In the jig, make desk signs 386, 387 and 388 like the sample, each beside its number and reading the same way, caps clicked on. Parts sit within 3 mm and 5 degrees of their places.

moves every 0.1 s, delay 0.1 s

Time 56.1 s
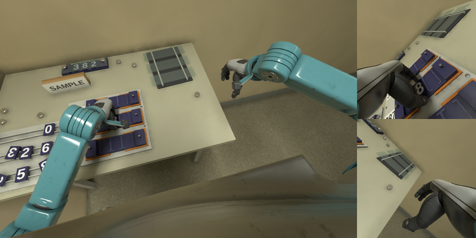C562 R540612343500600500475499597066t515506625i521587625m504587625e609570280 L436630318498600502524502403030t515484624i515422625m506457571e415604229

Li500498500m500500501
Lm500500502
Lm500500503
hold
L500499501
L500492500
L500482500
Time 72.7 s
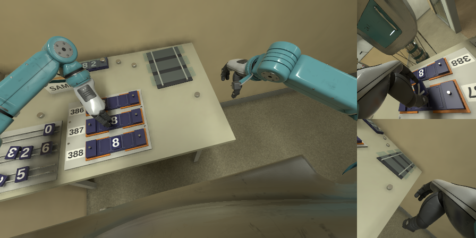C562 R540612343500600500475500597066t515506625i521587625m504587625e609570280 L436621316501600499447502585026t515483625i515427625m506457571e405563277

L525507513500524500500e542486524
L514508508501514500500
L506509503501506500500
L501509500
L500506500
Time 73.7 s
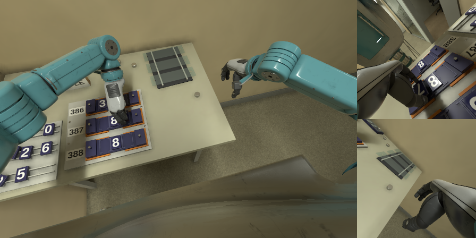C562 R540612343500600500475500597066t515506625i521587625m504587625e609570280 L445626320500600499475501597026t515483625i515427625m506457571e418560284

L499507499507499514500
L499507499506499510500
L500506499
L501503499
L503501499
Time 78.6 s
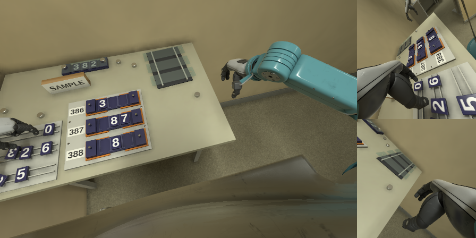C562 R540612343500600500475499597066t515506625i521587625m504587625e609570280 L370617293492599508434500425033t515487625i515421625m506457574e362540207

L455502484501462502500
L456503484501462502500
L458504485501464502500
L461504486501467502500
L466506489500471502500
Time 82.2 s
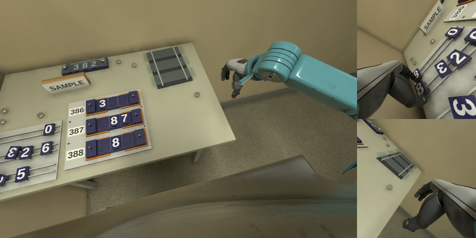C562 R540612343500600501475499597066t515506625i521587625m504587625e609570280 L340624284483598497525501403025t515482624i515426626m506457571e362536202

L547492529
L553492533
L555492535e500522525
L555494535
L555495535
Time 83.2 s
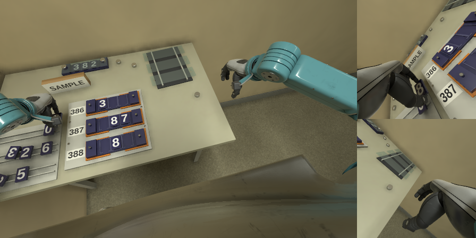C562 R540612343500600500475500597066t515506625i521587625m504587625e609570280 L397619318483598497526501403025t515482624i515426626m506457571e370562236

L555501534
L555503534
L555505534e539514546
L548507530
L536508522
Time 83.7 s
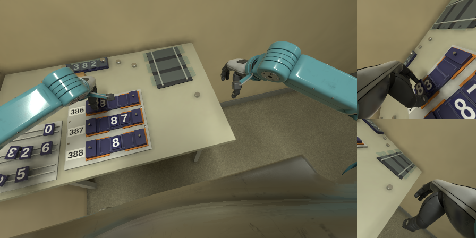C563 R540612343500600500475500597066t515506625i521587625m504587625e609570280 L425621336483598496525501403025t515482624i515426626m506457571e389571260

L522510513
L509510506
L502509501
L500506499
hold
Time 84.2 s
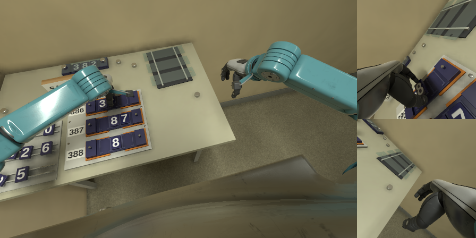C562 R540612343500600500475499597066t515506625i521587625m504587625e609570280 L431625339483598497525501403025t515482624i515426626m506457571e395574263

L500501500
hold
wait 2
L500504500496500506500
L501508500492500512500
L501507500494500510500
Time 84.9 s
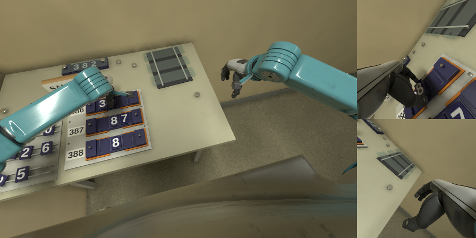C562 R540612343500600500475500597066t515506625i521587625m504587625e609570280 L431627339477597493525499403025t515482624i515426626m506457571e399574266

L501505500
L500502501
L502501503
L503500504
L503500503501500499500
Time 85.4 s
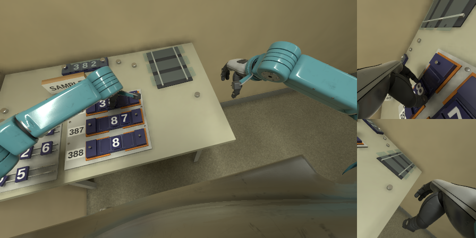C562 R540612343500600500475499597066t515506625i521587625m504587625e609570280 L431629340471595490525497403025t515482624i515426626m506457571e401574268

L500501501505499495500
L498503498509499492500
L497502497508501494500t501497500m500500499
L499501498503503497500
hold
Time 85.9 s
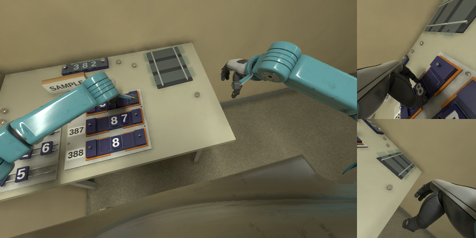C562 R540612343500600500475499597066t515506625i521587625m504587625e609570280 L431629340479598499525505403025t515482624i515426626m506457570e397576263

hold
hold
hold
hold
L500501500
hold
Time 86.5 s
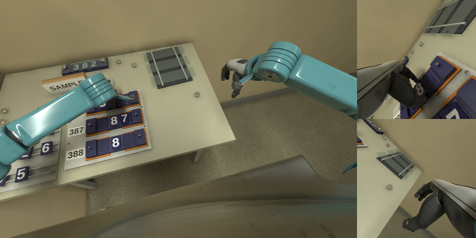C562 R540612343500600500475500597066t515506625i521587625m504587625e609570280 L431629340480598499524504403025t515482625i515426626m506457570e396576263

hold
Lt500499500i500501500
L500500499t500501500i500501500
Li500499500
Lt500502500i500498500
Lt500503500i500497500
Lt500504500i500497500
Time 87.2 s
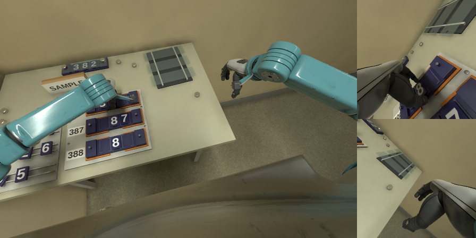C562 R540612343500600500475500597066t515506625i521587625m504587625e609570280 L431629339480598499524504403027t515483625i515424626m506457570e396576263

Lt500504500i500496500
hold
Lt501500500m500500502
Lm500500503
Lm500500503
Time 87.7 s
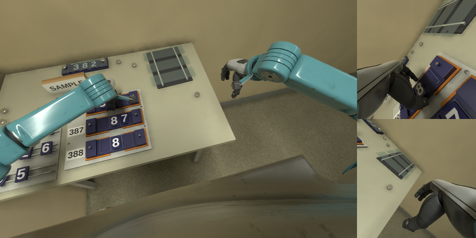C562 R540612343500600500475500597066t515506625i521587625m504587625e609570280 L431629339480598499524504403033t515487625i515420626m506457572e396576263

L500499500m500500502
L499492500e497494502
L499481500e494490504
L494478494m500499501
L483483483500500498500
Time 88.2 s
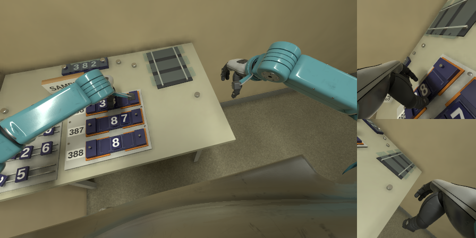C562 R540612343500600500475500597066t515506625i521587625m504587625e609570280 L430623339480598499524504403033t515486625i515420626m506457574e394573263

L470488471500500496500
L461490462500500495500
L456491458500500495500
L455493456500500495500e459476445
L454496456500500494500e463469442
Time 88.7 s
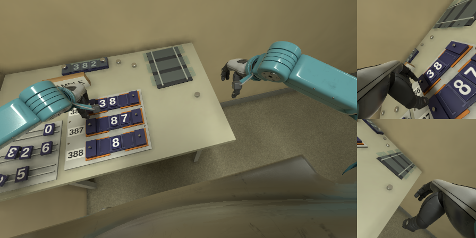C562 R540612343500600500475499597066t515506625i521587625m504587625e609570280 L410618319488599500524503403033t515486625i515420626m506456574e373566240

L454499456500500494500e470465441
L455501456500500494500
L455504456500500494500
L460507462500500495500
L469510471500500497500
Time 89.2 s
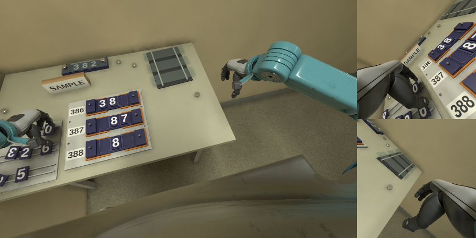C562 R540612343500600501475499597066t515506625i521587625m504587625e609570280 L388619297498600501524501403033t515486625i515420626m506456574e362546211

L481512482500500498500
L492512492
L498509499
L500506501
hold
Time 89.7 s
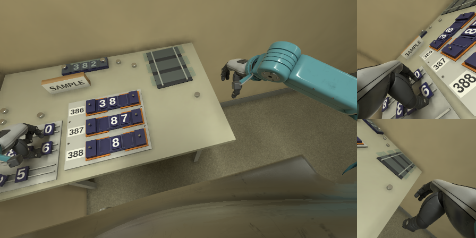C562 R540612343500600500475500597066t515506625i521587625m504587625e609570280 L383624292500600501524501403033t515486625i515420626m506456574e362544208

hold
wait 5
L501505501
L501510501
L500511500
L499510500
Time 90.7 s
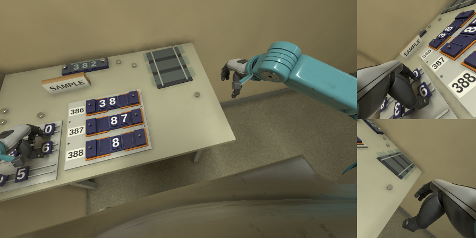C562 R540612343500600500475500597066t515506625i521587625m504587625e609570280 L383627293500600501524501403033t515486625i515420626m506456574e363546209

L500508500
L501507500
hold
hold
hold
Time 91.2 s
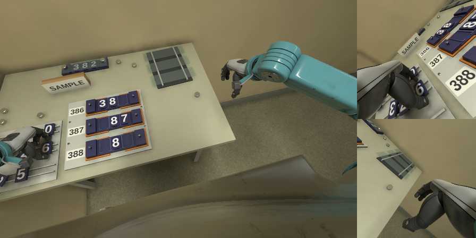C562 R540612343500600500475499597066t515506625i521587625m504587625e609570280 L383630293500600501524501403033t515486625i515420626m506456574e363548209

Lt500494500i501506500
Lt500489500i501512500
Lt499488500i500513500
Lt500496500i500508500
Lt500499499i500504499m500500499
Lm500500497
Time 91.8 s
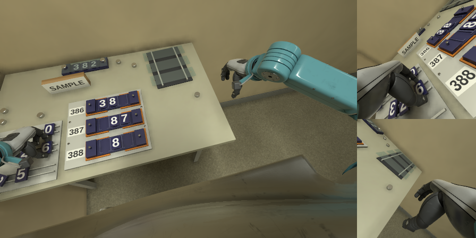C562 R540612343500600500475499597066t515506625i521587625m504587625e609570280 L383630293500600501524501403025t515482625i515426627m506456574e363548209

Li501502499
L500499500m500500497
L500493500
L500484500
L506481505
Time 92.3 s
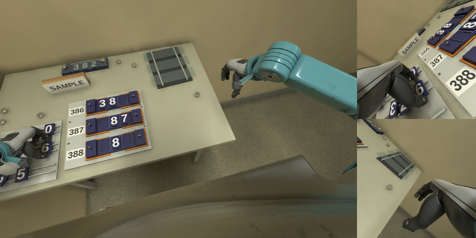C562 R540612343500600500475500597066t515506625i521587625m504587625e609570280 L383628293500600501524501403026t515483624i515426626m506456571e363546209

L517485515
L529489525
L538491533
L543491537e510530542
L544492538e514529547
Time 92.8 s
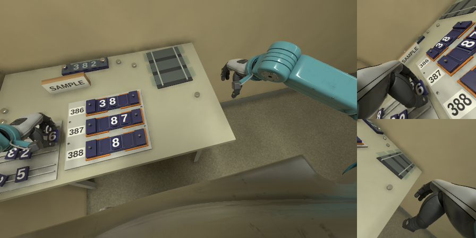C562 R540612343500600500475500597066t515506625i521587625m504587625e609570280 L396621304500600501524501403026t515483624i515426626m506456570e365556222

L544494539e519528548
L544497538e524526549
L544498538501499500500e528523548
L544500538e532520547
L544502538e535516545
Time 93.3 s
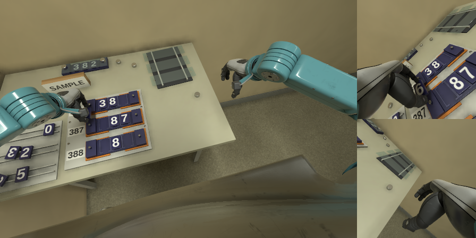C562 R540612343500600500475500597066t515506625i521587625m504587625e609570280 L420619324500600501525501403026t515483624i515426626m506456570e378569247

L544504538e539512543
L539506533e537510536
L529509525e529507525
L517511515t502497500
L507510506
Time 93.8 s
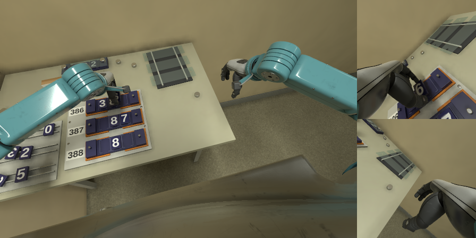C563 R540612343500600500475500597066t515506625i521587625m504587625e609570280 L439622341500600501525501403026t515483624i515426626m506456570e395574263

L501509501
L500506500
L500503500
hold
Lt499497499
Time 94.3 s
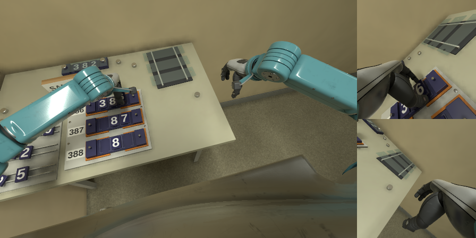C562 R540612343500600500475499597066t515506625i521587625m504587625e609570280 L440626342500600501525501403026t517482624i515426626m506456570e396575263

hold
hold
L500504500494501506500
L500508500490502511500
L501507501492501509500
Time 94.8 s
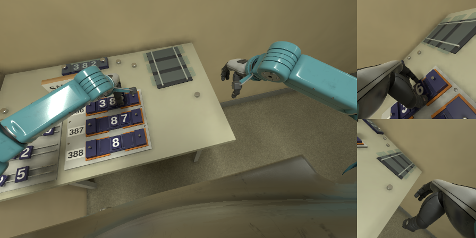C562 R540612343500600500475500597066t515506625i521587625m504587625e609570280 L440627342494600496524498403026t516482624i515426626m506456570e399574266

L501505500
L501503501
L502502502
L503500504
L503500504501500499500
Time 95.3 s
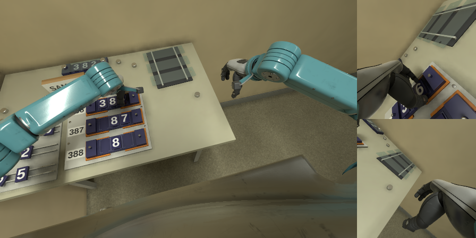C562 R540612343500600501475499597066t515506625i521587625m504587625e609570280 L440629342489599492524494403026t516482624i515426626m506456570e402574268

L500502501506499496500
L498503498509499492500
L497502497507501493500t501497500
L498501498503503497500
hold
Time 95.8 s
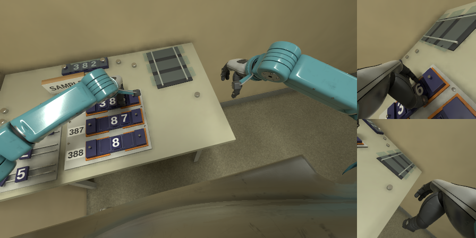C562 R540612343500600500475499597066t515506625i521587625m504587625e609570280 L440629342497600501523502403026t516483624i515427626m506456570e397576263

Lt500497500
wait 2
Lt500499500i500501500
Lt500501500i500501500
L500499499i500499500
Lt500502500i500498500
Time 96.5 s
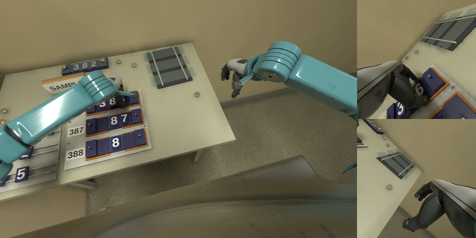C562 R540612343500600500475500597066t515506625i521587625m504587625e609570280 L440629342497600501522502402027t516483624i515426626m506456570e397576263

L500500500t500502500i500497500
Lt500503500i500497500
Li500495500m500500502
Lt500501500i500497500m500500503
hold
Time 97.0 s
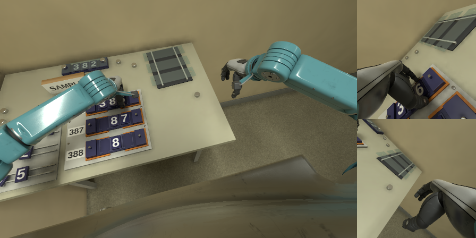C562 R540612343500600500475499597066t515506625i521587625m504587625e609570280 L440629342497600501522502402032t516486624i515420626m506456572e397576263

Lm500500502
hold
L500499500
L500492500
L499482500
L492480494500497500500
L481485483500493500500e482493489
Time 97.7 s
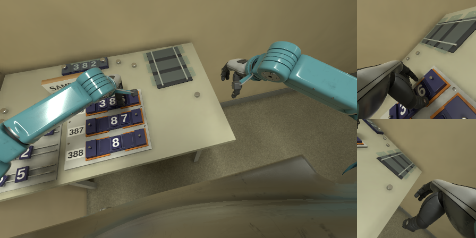C562 R540612343500600500475500597066t515506625i521587625m504587625e609570280 L440625342497600501522502402032t516486624i515420626m506456574e395574263

L468490471500488500500e474495479
L458492463500484500500e470496470
L452493458499482500500e468495463
L450493456499481500500e469491460
L450495456500481500500e471488459
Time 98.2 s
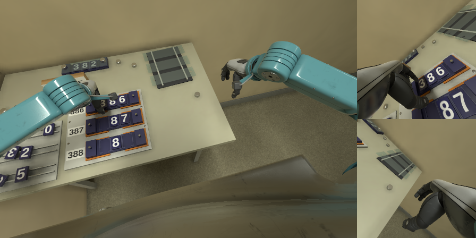C562 R540612343500600500475499597066t515506625i521587625m504587625e609570280 L420619324498600501546502411032t516486624i515420626m506456574e380571247

L450496456500481500500
L450497456499480499500
L450498456499480499500
L450499456500481500500
L450500456500482500500
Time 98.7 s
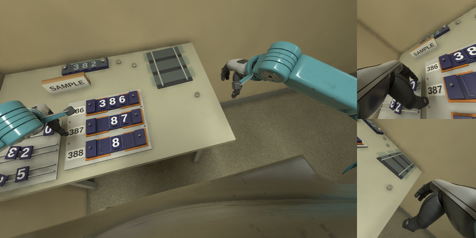C562 R540612343500600500475499597066t515506625i521587625m504587625e609570280 L394617301499600500574501433032t516486624i515420626m506456574e367561223

L451501456500481500500
L451502456499481500500
L451503457499481500500
L450504457500481500500
L457506462500484500500
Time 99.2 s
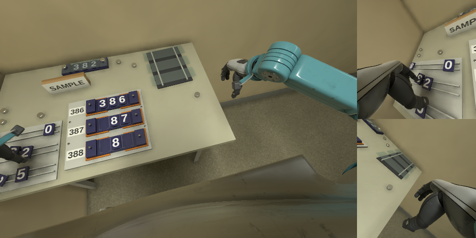C562 R540612343500600500475499597066t515506625i521587625m504587625e609570280 L367618278499600500592501462032t516486624i515420626m506456574e362541205

L467508471500488500500
L480510482500492500500
L491510492
L498509498
L501506500
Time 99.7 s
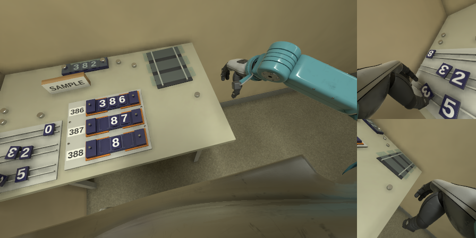C562 R540612343500600500475500597066t515506625i521587625m504587625e609570280 L355623267499600500597501477032t516486624i515420626m506456574e362536202

L501503501
hold
L500500500
hold
hold
L500505502
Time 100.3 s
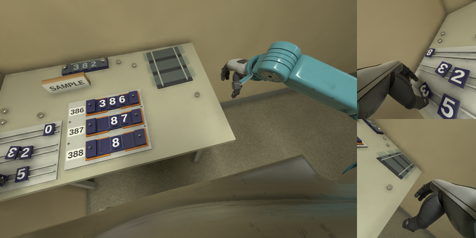C562 R540612343500600500475499597066t515506625i521587625m504587625e609570280 L355624267499600500597501477032t516486624i515420626m506456574e362537202

L500510503500500499500
L500512502
L500510500
L500508500
L499506500
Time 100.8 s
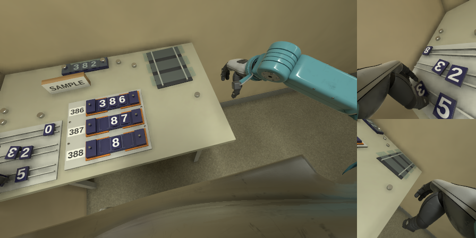C562 R540612343500600500475499597066t515506625i521587625m504587625e609570280 L355629268500600500597500477032t516486624i515420626m506456574e362541203

L500504500
hold
hold
Lt500497500i500503499
Lt500492500i500509499
Lt500488500i500512500
